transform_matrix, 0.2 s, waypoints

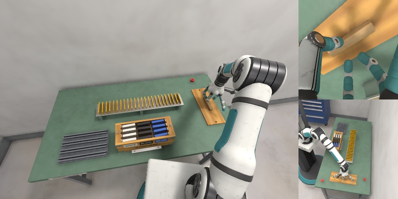R 657 -170 79, 0 0 -100, -26 97 0, 37, tips 0 -27 146, 113 -37 129, 16 22 147, -16 22 147, -113 -37 129. Base. Camera 18 195 826, 61 7 -79, 12 -99 0
matrix: -0.966 -0.259 -0.001 0.657 -0.259 0.966 0.000 -0.170 0.001 0.000 -1.000 0.079; gripper: 0.037; thumb: 0.000 -0.027 0.146; index: 0.113 -0.037 0.129; middle: 0.016 0.022 0.147; ring: -0.016 0.022 0.147; little: -0.113 -0.037 0.129
base: 0.000 0.000 0.000

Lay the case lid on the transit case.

matrix: -0.964 -0.267 -0.002 0.656 -0.267 0.964 -0.001 -0.169 0.002 0.000 -1.000 0.070; thumb: 0.000 -0.026 0.146; index: 0.112 -0.036 0.129; middle: 0.015 0.021 0.147; ring: -0.015 0.021 0.147; little: -0.113 -0.036 0.129
